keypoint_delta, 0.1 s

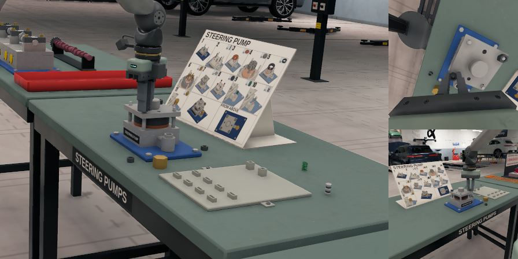R -98 352 1552, 0 100 0, 52 0 85, 16. Base. Camera 460, 2 25 97, 100 -7 0

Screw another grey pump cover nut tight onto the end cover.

R500500500501500520498500480 B500500500
